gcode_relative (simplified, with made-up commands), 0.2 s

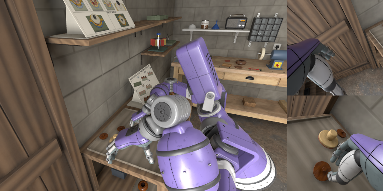R 477 -93 916, -1 0 -100, 97 24 -1, 23, tips 15 28 124, 24 66 125, 6 66 125, -10 41 65. L 370 351 1202, 0 0 -100, -100 0 0, 96, tips 15 12 123, 21 -106 124, 4 -106 125, -13 -107 122. Base. Camera 258 653 1592, 20 -85 -49, -98 -22 -2

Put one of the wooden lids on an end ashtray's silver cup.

T1 G91 G1 X2.7 Y5.3 Z-1.8 A0.3 B-0.3 C-0.6 S26.9
